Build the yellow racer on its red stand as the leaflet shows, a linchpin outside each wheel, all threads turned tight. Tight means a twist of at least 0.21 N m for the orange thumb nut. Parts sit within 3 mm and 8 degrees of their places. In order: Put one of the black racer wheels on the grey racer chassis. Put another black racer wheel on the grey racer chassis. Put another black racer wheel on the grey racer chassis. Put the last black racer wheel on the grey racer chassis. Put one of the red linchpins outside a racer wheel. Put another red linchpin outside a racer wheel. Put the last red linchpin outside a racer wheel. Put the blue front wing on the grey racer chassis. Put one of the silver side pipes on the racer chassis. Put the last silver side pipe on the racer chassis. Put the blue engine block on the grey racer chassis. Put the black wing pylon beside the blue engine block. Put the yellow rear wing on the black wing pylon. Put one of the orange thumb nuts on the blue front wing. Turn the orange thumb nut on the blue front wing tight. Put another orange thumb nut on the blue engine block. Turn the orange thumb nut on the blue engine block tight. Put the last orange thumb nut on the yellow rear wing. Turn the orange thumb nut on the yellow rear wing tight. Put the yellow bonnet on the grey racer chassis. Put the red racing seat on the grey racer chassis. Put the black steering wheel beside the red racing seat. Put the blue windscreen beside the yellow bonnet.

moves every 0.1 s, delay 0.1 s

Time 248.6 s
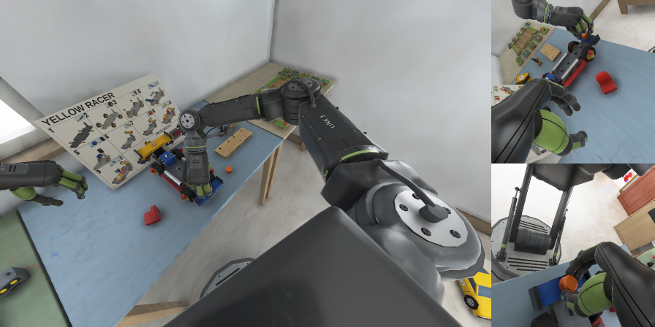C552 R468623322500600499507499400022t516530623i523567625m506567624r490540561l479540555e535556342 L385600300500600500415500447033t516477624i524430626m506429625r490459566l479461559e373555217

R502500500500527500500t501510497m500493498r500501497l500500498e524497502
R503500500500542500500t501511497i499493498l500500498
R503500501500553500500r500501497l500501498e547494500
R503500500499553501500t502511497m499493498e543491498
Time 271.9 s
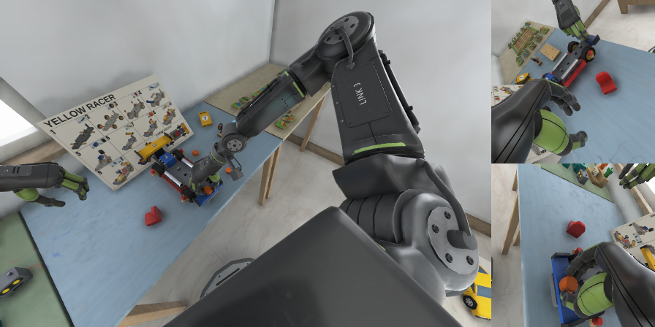C552 R468626322500600500405500469022t517530623i523567624m506567625r490540559l479540554e550531340 L385601300500600500415500447033t516477624i524430626m506429625r490459566l479461559e373556217

R501499500500500500500l500501498
R500499499500505500500t498510497i499495499m500494498r500501498
R500499499500509500500i499494499l500501499e481476493
R502500497499510500500r499501499e488484495
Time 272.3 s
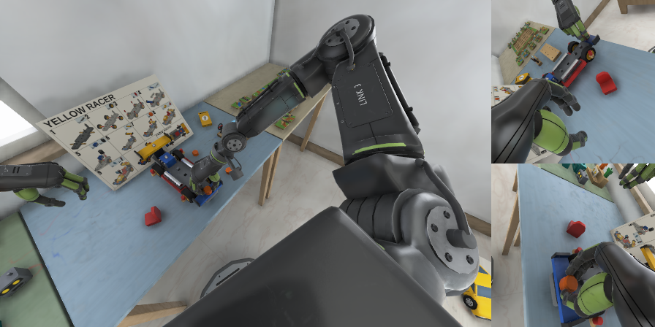C552 R468626322500600500403500475021t516531623i524567624m507567625r490541557l478541552e546526339 L385601300500600500415500447033t516477624i524430626m506429625r490459566l479461559e373555217

R502500497499510500500l500501499e507507502
R501499498500511500500t501509498i500497500m499495499r500501499
R501499499500511500500r500501499
R502500498500517499500t502507499i500499500m500496499
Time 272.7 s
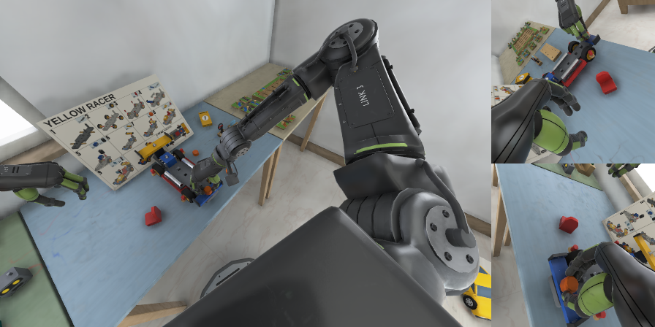C552 R468625322500600500400500492022t514531623i524567625m506568625r490542556l478542551e553533340 L385601300500600500415500447033t516477624i524430626m506429625r490459566l479461559e373555217

R501501498500530499500i499498499m500495498
R501501499500539499500i499497499m500494498
R501500500501539499500t502508498
R500500500501534500500t502510497i499496499m500493498e481516503
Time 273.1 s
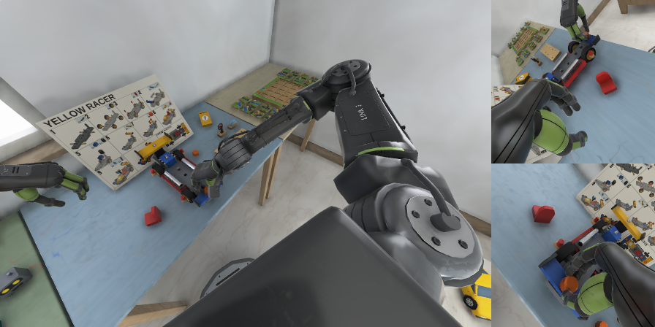C552 R468625322501600500410501543022t515531624i524567625m506568625r490543556l478542551e556550342 L385601300500600500415500447033t516477624i524430626m506429625r490459566l479461559e373555217

R500500499501520500500t502511497i499495499
Rt502512497m499492498
R501500500500501500500t503512497
hold
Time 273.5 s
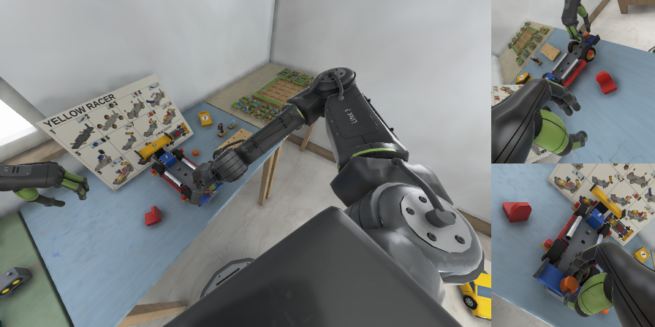C552 R468625322500600501419500558021t514530624i523566625m506567625r490543556l478542551e552551343 L385601300500600500415500447033t516477624i524430626m506429625r490459566l479461559e373555217

hold
Rt502509498i500497500m500495499
Rt501503500i500499500m500499500
R502500500500498500500t500499500i500501500m500501500
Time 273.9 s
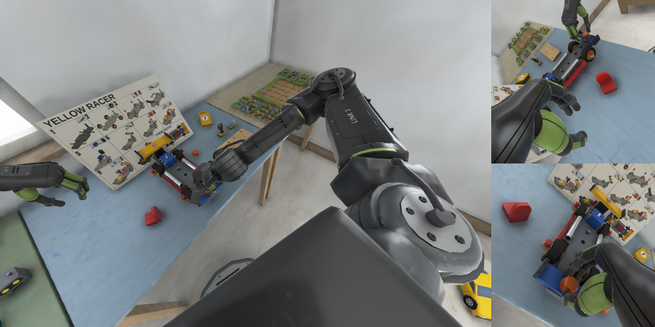C552 R468625322500600501419500558022t514530624i524566625m506567626r490543556l478542551e552551343 L385601300500600500415500447033t516477624i524430626m506429625r490459566l479461559e373555217

R502499500500489500500t500497500i500504500m500503500
R501499501501482501500t500500499i499500500m500500499
R501499500501487501500t500499500i500501500m500501500
Rt501501501i500496501m500495500r500497510l501497509
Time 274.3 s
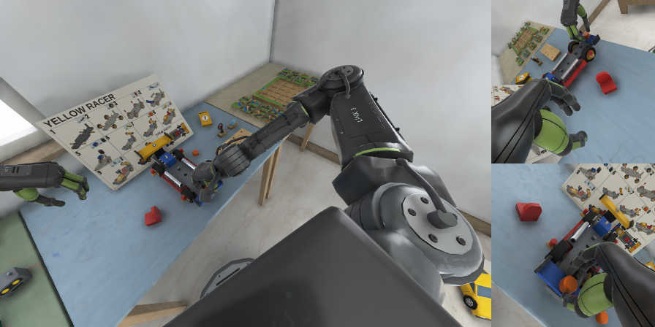C552 R468625322500600501409499542026t514528624i523568625m506569625r490543556l478542551e556549342 L385601300500600499415500447033t516477624i524430626m506429625r490459566l479461559e373555217

Rt501498501i501496500
Ri500498500m500495500r500499508
Rt501509498i499495498m500496498r500501502
Rt502524493i498489497m500490496r500501498l500501498
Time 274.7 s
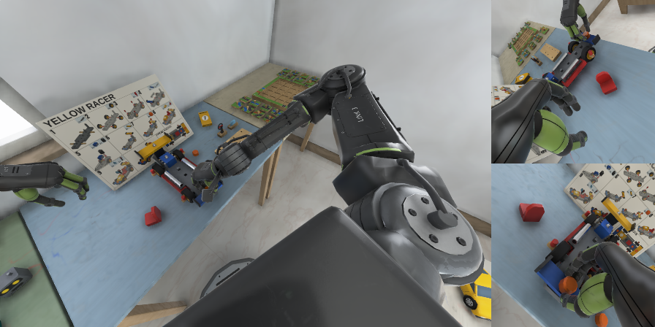C552 R468625322500600501409499542023t515528624i524566625m506565626r490540566l479539559e556549342 L385601300500600499415500447033t516477624i524430626m506429625r490459566l479461559e373555217

Rt503527490i498487496m500488494r500500497l501500497
R501499500500502500500i498487496r500500497l501500497
R501499500500510500500t502526490i498485495m499486494r500500497l501501498
R500499499500519500500t502527490r500500497l501500498
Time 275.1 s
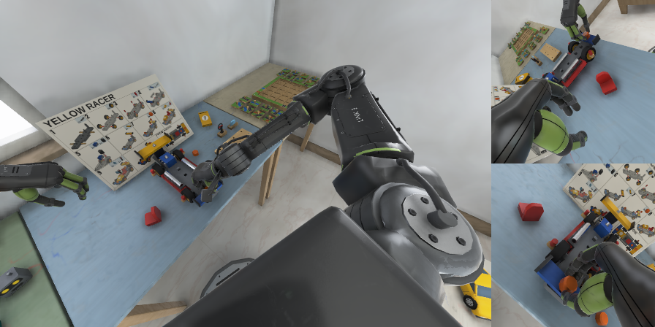C552 R468625322500600501412499548020t515530624i523565625m506565625r490540562l479539556e555550342 L385601300500600500415500447033t516477624i524430626m506429625r490459566l479461559e373555217

R500499500500525500500t504529489i498484495m499485494r500500497l500500498
R500499500500529499500t506532486i498483494m500483493r500500497l500500498e475508503
R500499501500530499500t508535484i497482494m500482492l500500498
R500499501501530500500r500501497l500501498
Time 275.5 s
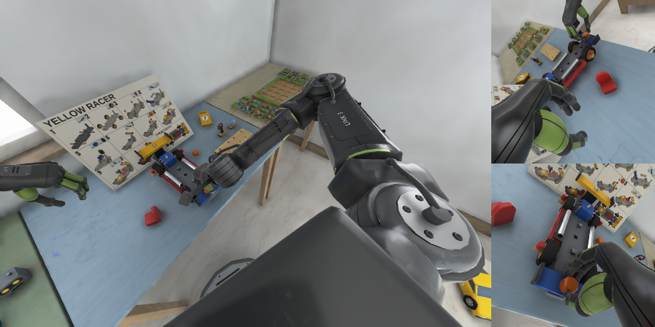C552 R467625322500600501439500579019t510530624i525563625m507565625r490540559l479540553e545555343 L385601300500600500415500447033t516477624i524430626m506429625r490459566l479461559e373555217

R501499500501531500500t511536484m498481491e468509498
R501499501500531499500
R501499501500530499500t514536484r500501499l500501499
R501499501501530500500e472510494
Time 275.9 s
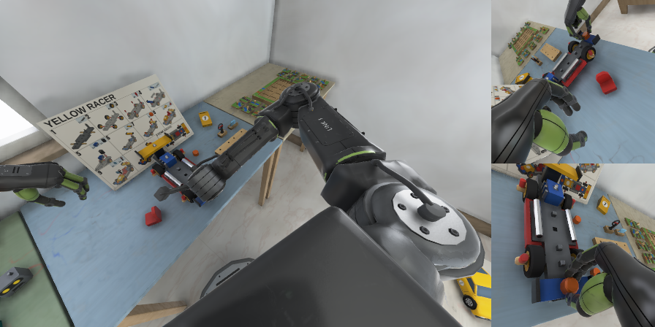C552 R467625321500600501481499598018t507530623i524561625m506565625r490541557l479541552e532560342 L385601300500600500415500447033t516477624i524430626m506429625r490459566l479461559e373556217

R501499500500527500500t518536483i497485494r499501499l500501499e474498495
R502498500500522500500e479492496
R502498500500513499500t521536483m499480491r500501499
hold
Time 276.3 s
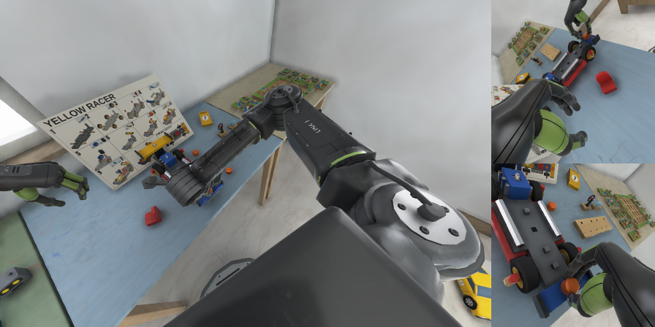C552 R467625321500600501511499599017t507531623i524560625m507566625r490542556l478542551e524559340 L385601300500600499415500447033t516477624i524430626m506429625r490459566l479461559e373555217

Rt520536483m498479490r500501500
hold
Rt515527490i497490496m499484493
R503498501t504508498i499497499m502495498e500493501
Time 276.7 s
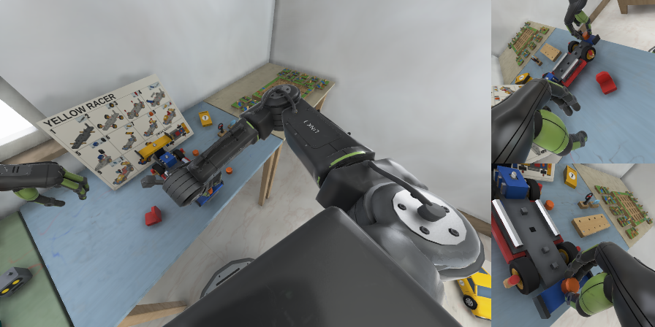C552 R467625321500600501511499599018t509531624i524561625m504566625r490543556l478542551e524559340 L385601300500600500415500447033t516477624i524430626m506429625r490459566l479461559e373555217

R503497501t498499500i500501500m502502500e498491500
Rt499497500i500503500m501504500e498493500
Rt500493500i500506500m501507500r500499501l500500501
Rt504492500i500509500m500506500r500498504l500498504
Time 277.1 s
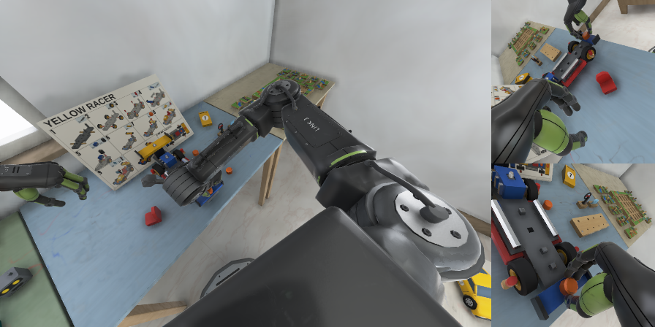C552 R467624321501600501512499599027t508526624i525564625m507570625r490543556l478542551e523556340 L385601300500600500415500447033t516477624i524430626m506429625r490459566l479461559e373555217

Rt506495500i499508500m500501500l500499503
Rt505499500i499504500r500499507l501498505
Rt503501500r500499505l500500503
Rr500499504l500500503
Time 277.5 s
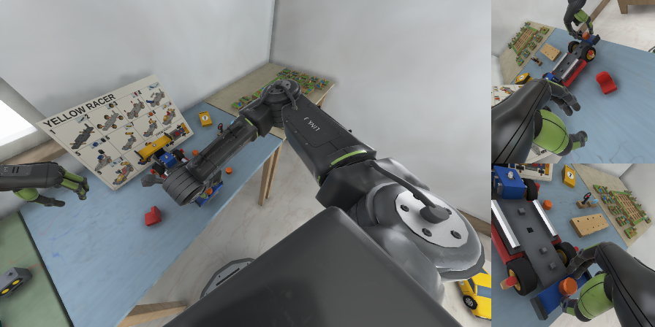C552 R467624321501600501512499599035t514521624i524572625m507572625r490540563l478540556e523556340 L385601300500600500415500447033t516477624i524430626m506429625r490459566l479461559e373555217

Rr500500502l500500502
Rr500500502
hold
R501496500l501500501
R501486500e500485501
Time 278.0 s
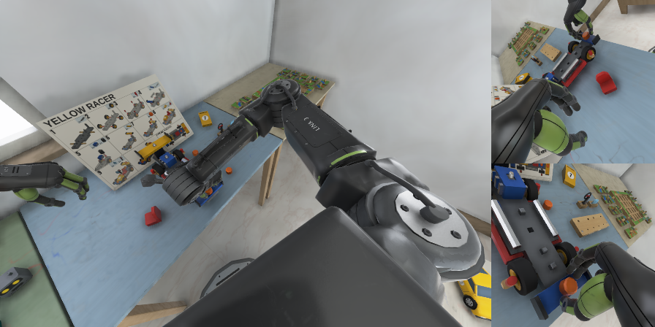C552 R467624321501600501512499599035t514522624i524572625m507572625r490540566l478540559e523556340 L385601300500600500415500447033t516477624i524430626m506429625r490459566l479461559e373555217

R503475500500498501500e503471501
R508470504500488500500l500499501e518467504
R513470508500476500500 Le500502502
R517476512500466501500
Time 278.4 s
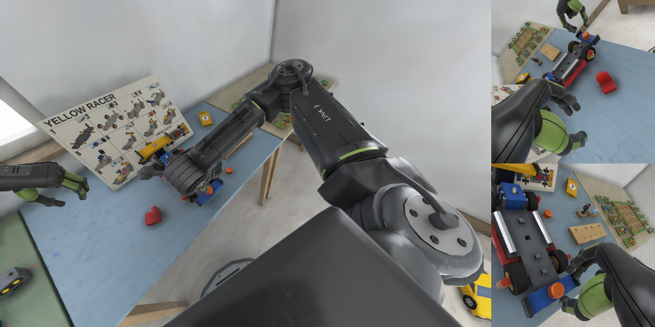C552 R470612324500600501493499600035t514522624i524572625m507572625r490540566l479539560e532543342 L385601300500600500415500447033t516477624i524430626m506429625r490459566l479461559e373555217

R521483514499460501500
R521486515499458501500
R520489515500458501500
R519490514500461501500
